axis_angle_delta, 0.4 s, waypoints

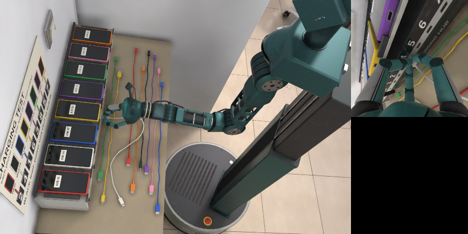R 531 208 70, 77 34 -54, -51 -19 -84, 4, tips 0 -1 145, 13 7 152, -13 8 151. Base. Camera 205 733 1228, 7 -49 -87, -89 -41 17

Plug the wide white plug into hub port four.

position: 0.1 0.1 -0.1; rotation: 0.73 -0.57 0.37 0.2; gripper: 1.7; thumb: 0.0 -1.8 0.7; index: 0.4 0.2 0.0; middle: -0.3 0.2 0.0
base: 0.0 0.0 0.0
